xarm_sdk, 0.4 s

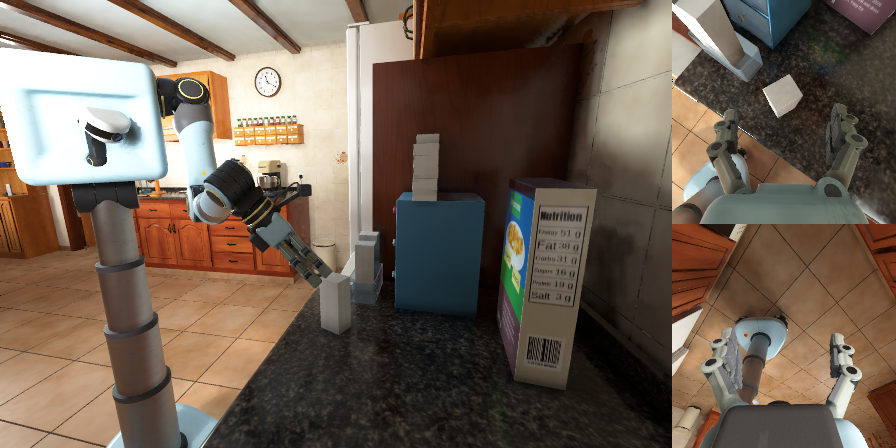R 516 -241 1029, 0 0 -100, 0 -100 0, 104. L 553 369 1040, 15 62 -77, 97 -23 0, 104. Camera 1076 108 1257, -84 50 -21, 52 86 -3
right.set_servo_cartesian([515.9, -241.0, 1028.9, 179.9, -0.1, 0.0])
right.set_gripper_position(850)
left.set_servo_cartesian([553.4, 369.3, 1040.2, 179.7, -39.9, 77.0])
left.set_gripper_position(850)

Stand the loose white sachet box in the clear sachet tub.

right.set_servo_cartesian([515.9, -241.0, 1028.9, 180.0, 0.0, 0.0])
left.set_servo_cartesian([566.7, 367.1, 1039.2, 179.8, -38.9, 94.4])
